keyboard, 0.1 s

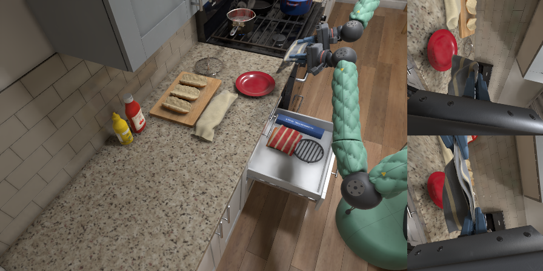R 391 694 1107, -93 31 20, -29 -95 15, 4. L 333 694 997, -74 32 60, -17 -94 29, 4. Base. Camera 1366, -6 76 64, 100 8 0

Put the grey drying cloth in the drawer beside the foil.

R> d11 f13 s3 l1 x4 L> d10 f13 s2 k1 e1 l1 x4
